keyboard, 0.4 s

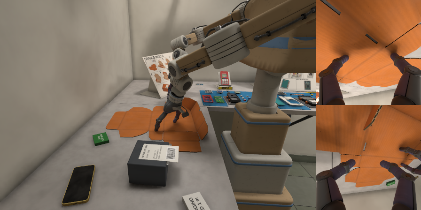R 66 334 915, -23 93 -28, 20 -24 -95, 56, tips 0 -38 141, 0 35 141. L 36 394 728, -22 94 27, -76 1 -65, 99, tips 0 61 146, 0 -55 146. Base. Camera 412, 0 38 93, 100 1 0

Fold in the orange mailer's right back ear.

R> a51 f24 w38 i4 e11 j3 x16 thumb 0 3 -2 index 0 -2 0 L> x1
